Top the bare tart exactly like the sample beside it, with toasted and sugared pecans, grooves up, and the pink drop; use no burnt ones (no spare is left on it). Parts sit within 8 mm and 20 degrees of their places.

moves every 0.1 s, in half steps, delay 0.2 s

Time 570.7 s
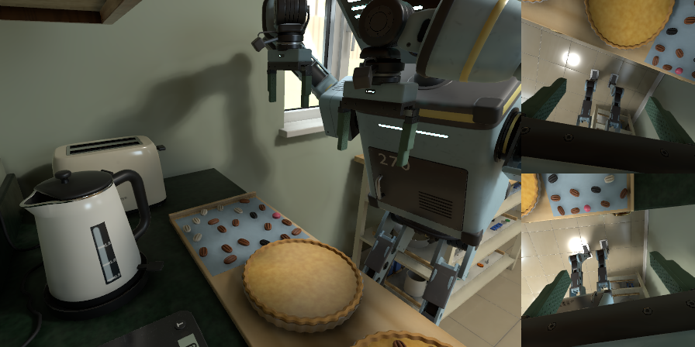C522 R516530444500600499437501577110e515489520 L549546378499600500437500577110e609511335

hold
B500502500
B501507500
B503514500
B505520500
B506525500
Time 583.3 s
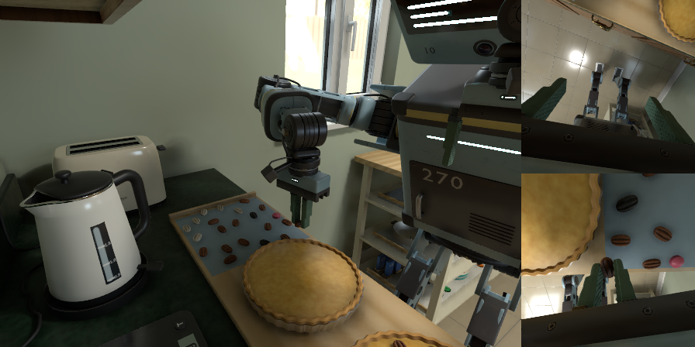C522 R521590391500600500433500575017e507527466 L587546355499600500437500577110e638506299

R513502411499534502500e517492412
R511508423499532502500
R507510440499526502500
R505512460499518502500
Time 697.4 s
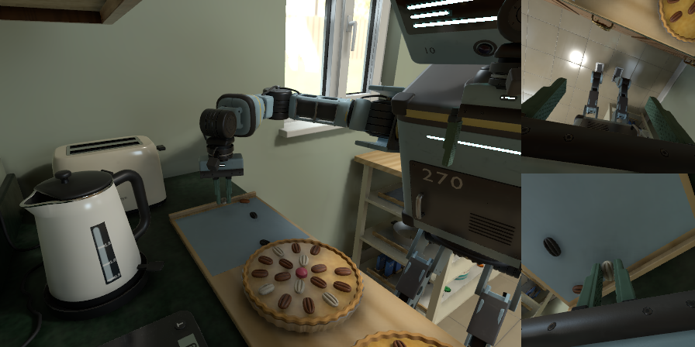C522 R473593426500600500401500487017e511538494 L587546355499600500437500577110e639505299

R574486426500538500500
R572490425500538500500
R571494426498536499500e487484444
R571496426498536499500e491484440
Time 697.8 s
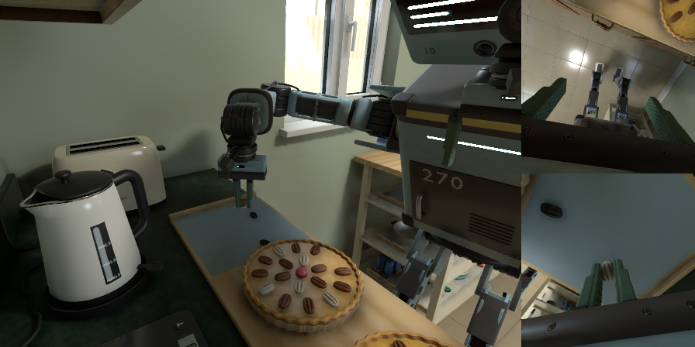C522 R489589410499600500401499516017e509533487 L587546355499600500437500577110e639506299

R572496425500538500500e493482434
R574500426500538500500e494486430
R572500425499536502500e498486425
R572504425498536499500e502488420
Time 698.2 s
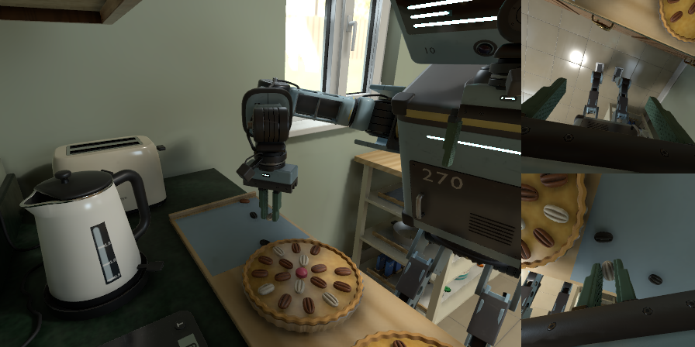C522 R505588394500600501410500543017e507530473 L587546355500600500437500577110e639506299

R574504426498536499500e506488419
R568506429499538502500e511490420
R560508436499538502500e513492427
R550512448500536500500e512496439
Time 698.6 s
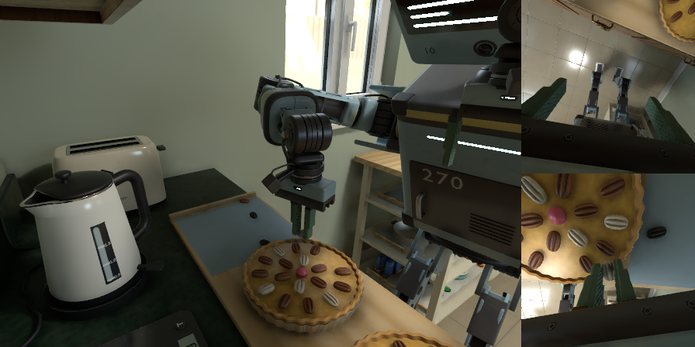C522 R522589377500600500425500566017e507527455 L587546355499600500437500577110e639505299

R537510463498536499500
R524510478498528499500
R509502489500514500500
R501500498
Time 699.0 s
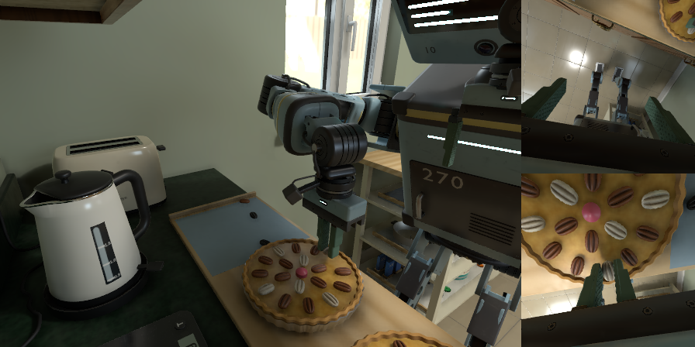C522 R532591367500600500446500584017e510526441 L587546355500600500437500577110e639505299

hold
hold
hold
R500512500500498500500
R501524498500496500500
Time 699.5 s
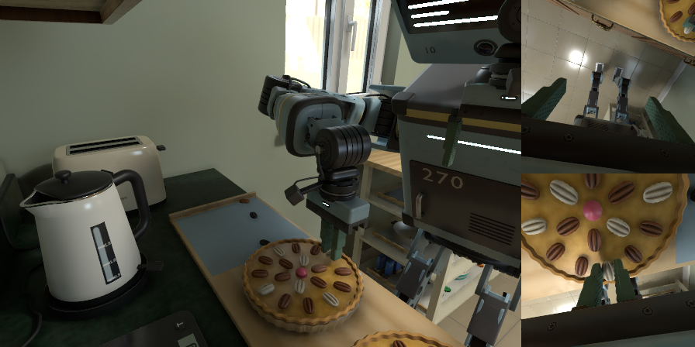C522 R532591366500600500449500586017e511526440 L587546355499600500437500577110e639505299

R501520498
hold
hold
hold
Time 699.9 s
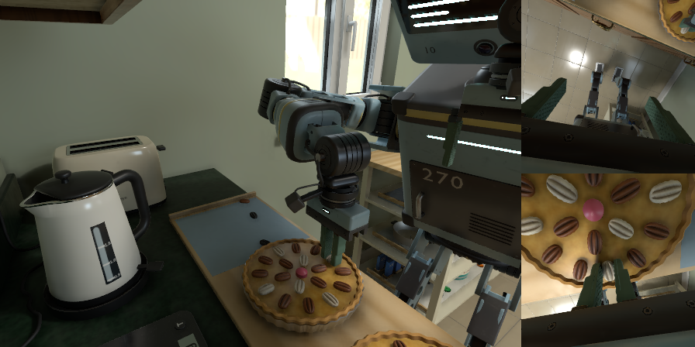C522 R532595366500600500447500585017e510528439 L587546355499600500437500577110e639505299

hold
R499502502
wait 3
R499502502500500500510
R499502502499500502507
hold
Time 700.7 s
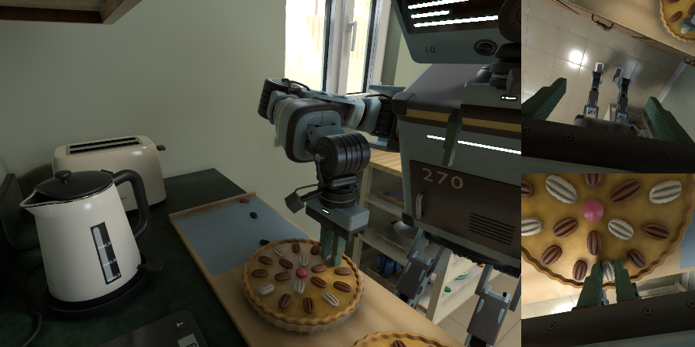C522 R532595366500600500447500585017e510528439 L587546355499600500437500577110e639505299

hold
R500490500
R500470500
R499452504
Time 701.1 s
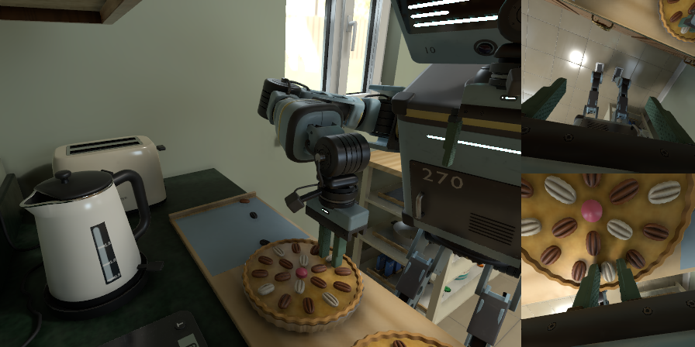C522 R532595366500600500447500585024e510528440 L587546355499600500437500577110e639505299

R495440515e502470523
R488434532e501464535
R480430548e499466554
R475432560e497474566
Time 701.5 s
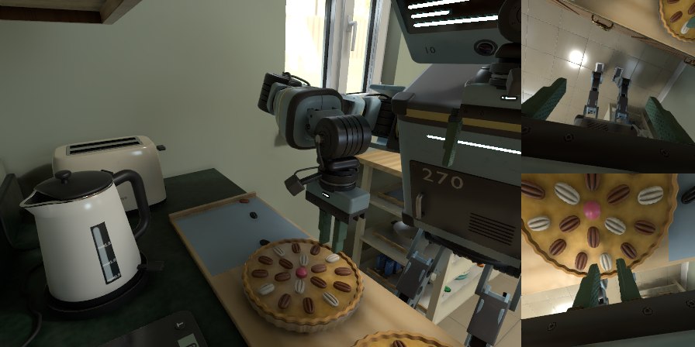C522 R532585368500600500447500585024e510523442 L587546355499600500437500577110e639505299

R473438569e497480574
R472444573501500498500e499486575
R472448576e502490578
R472452573
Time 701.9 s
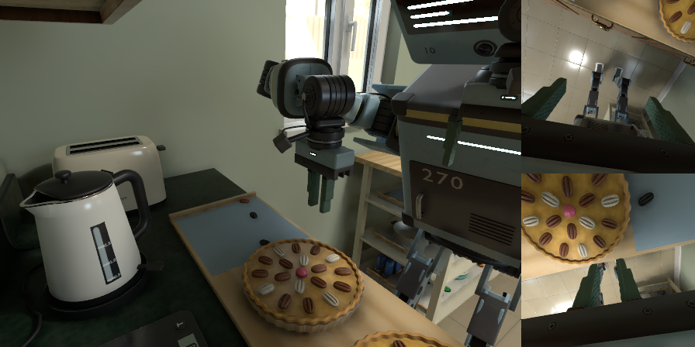C522 R527570381500600499447500585024e510517457 L587546355499600500437500577110e639506299

R474460567
R479468556
R485480542
R488488526
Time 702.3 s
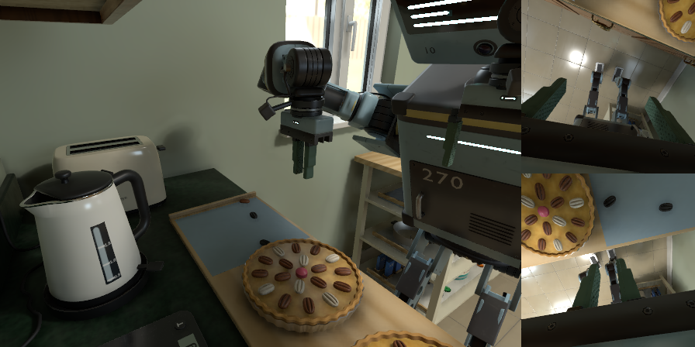C522 R520560397500600499447501585024e510516473 L587546355499600500437500577110e639505299

hold
R499500502
hold
hold
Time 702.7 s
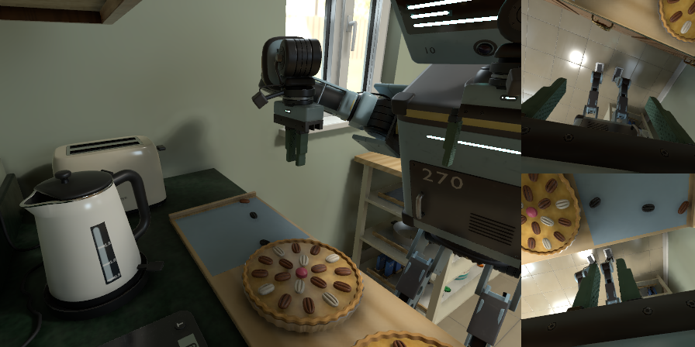C522 R518557403500600499447501585024e511517479 L587546355499600500437500577110e639505299

R500500500
hold
hold
hold
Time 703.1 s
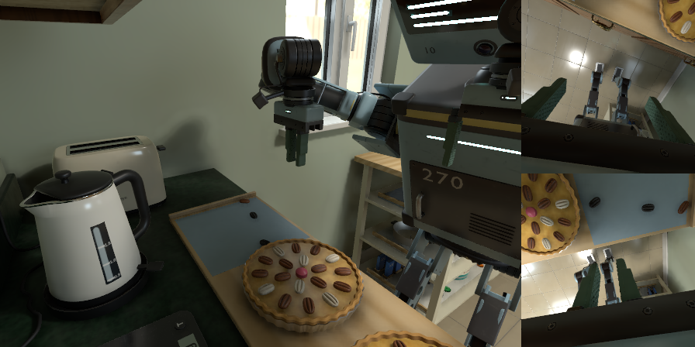C522 R518557403500600500447500585024e511517479 L587546355499600500437500577110e639505299

hold
hold
hold
hold
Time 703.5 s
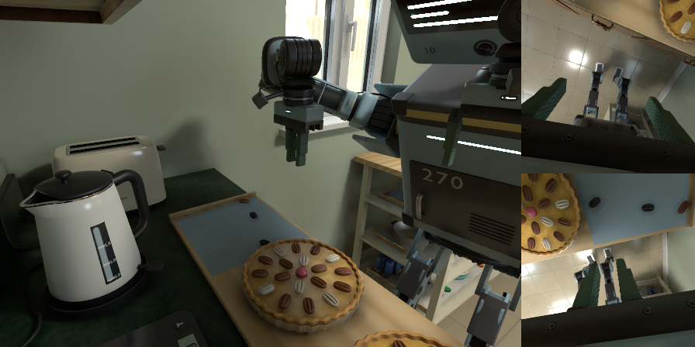C522 R518557403500600500447500585024e511517479 L587546355499600500437500577110e639505299

done
